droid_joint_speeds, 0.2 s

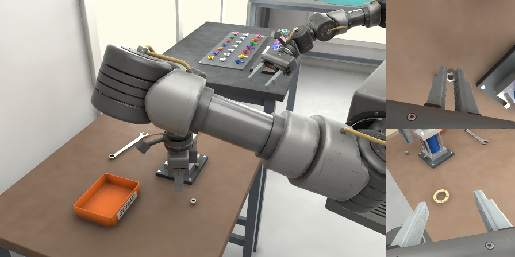R joints 112 65 -122 116 -17 25 -101, 513 -225 156, 22 84 -50, 97 -26 0, 66. L joints 115 33 -121 119 -65 10 33, 467 240 53, 0 0 -100, 64 -76 0, 12. Torso joints 638. Base. Camera -3 776 658, 53 -67 -53, -78 -62 0

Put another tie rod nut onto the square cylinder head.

[0.00, 0.00, 0.00, 0.00, 0.00, 0.00, 0.00, 0.40, 0.21, -0.14, 0.19, -0.25, -0.21, 0.39, 1.83, 1.00, 0.000, 0.000, 0.000, 0.00]
